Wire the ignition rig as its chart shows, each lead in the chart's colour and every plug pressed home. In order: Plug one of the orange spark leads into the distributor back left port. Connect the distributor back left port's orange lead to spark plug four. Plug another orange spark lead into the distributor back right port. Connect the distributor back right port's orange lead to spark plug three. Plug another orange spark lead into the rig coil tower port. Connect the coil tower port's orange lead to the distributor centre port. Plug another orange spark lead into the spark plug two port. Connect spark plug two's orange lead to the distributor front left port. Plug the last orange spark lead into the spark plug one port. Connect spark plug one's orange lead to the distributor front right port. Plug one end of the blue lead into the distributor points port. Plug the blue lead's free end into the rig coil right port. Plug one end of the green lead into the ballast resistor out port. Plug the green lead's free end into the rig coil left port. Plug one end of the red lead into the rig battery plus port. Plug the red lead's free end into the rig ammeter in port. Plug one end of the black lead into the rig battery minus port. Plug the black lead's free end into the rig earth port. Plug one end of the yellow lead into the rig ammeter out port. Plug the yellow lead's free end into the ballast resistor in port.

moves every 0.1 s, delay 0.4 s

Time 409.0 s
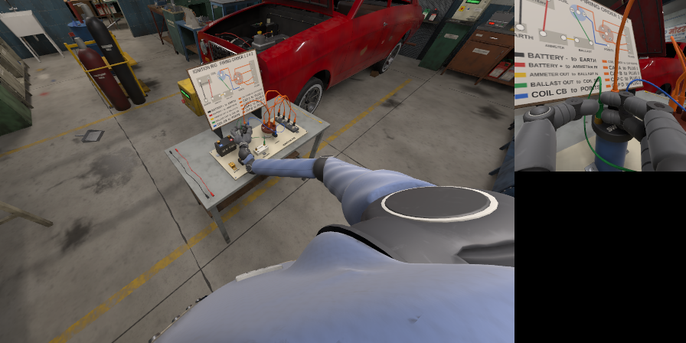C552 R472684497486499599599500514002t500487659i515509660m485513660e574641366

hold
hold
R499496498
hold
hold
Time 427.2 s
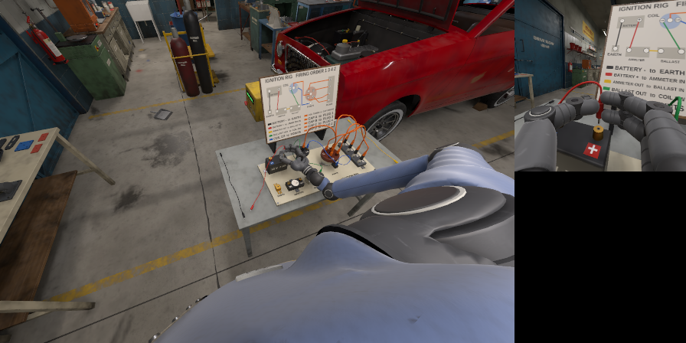C552 R539680436441497581581499559001t500487659i515509661m485513660e654600340

hold
R499499499
R499499499
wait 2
R501501497501500500500
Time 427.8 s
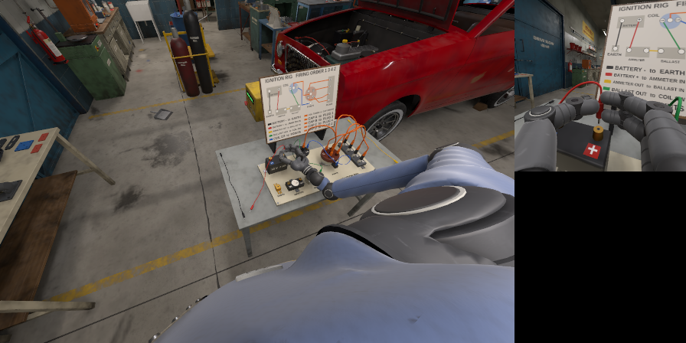C552 R539680436441497581581499559001t500487659i515509661m485513660e654600340

R502504496
R500505498501500500500
R498503501
R497501502
R498501501
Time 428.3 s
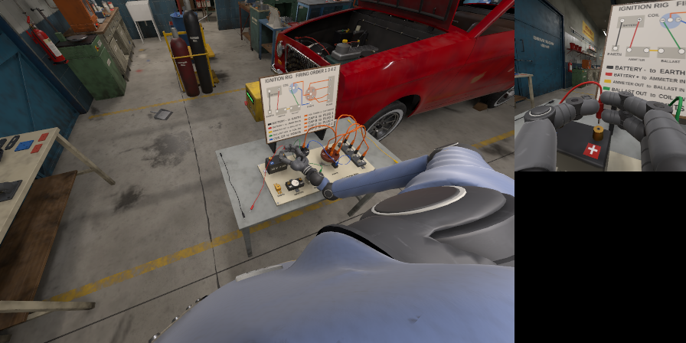C552 R539681436441496581581499559001t500487659i515509661m485513660e653601340

R499500500
R499501499
R500501498
R500501498
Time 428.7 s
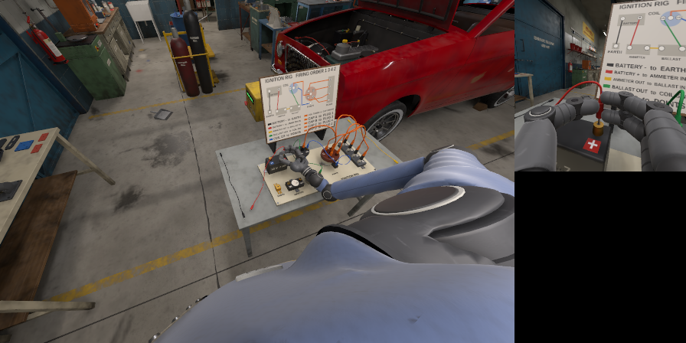C552 R539683437441496581581498559001t500487659i515509661m485513660e652603340

R500500498
hold
hold
hold
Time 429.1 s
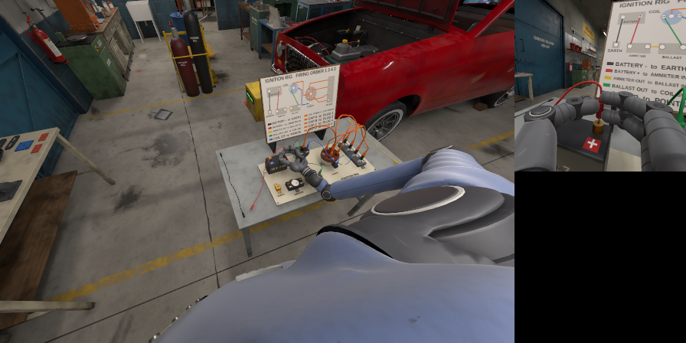C552 R539684437441496581581498559001t500487660i515509661m485513660e652604340

R501500497
R502501495
R502504495t500518488i500485491m500485492
R501507496
R501509497
